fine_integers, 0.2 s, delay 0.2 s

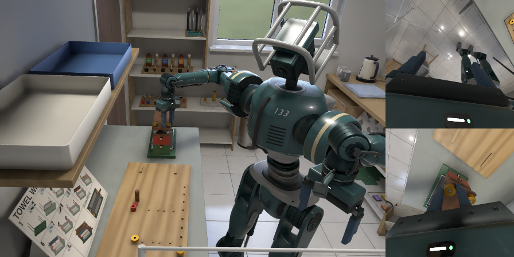R 221 -512 196, 0 0 -100, 98 22 0, 32. L 298 388 370, 0 0 -100, 0 -100 0, 110. Base. Camera 864 690 887, -48 -74 -47, -85 53 4
22126,-51212,19608,19626,24482,40,3213,29774,38833,37042,-31412,-11,-2,11000,0,0,0

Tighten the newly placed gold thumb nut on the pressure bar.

22107,-51210,19605,7338,30548,18,13,29742,38829,37010,-31414,-8,-5,11000,-4,-1,0
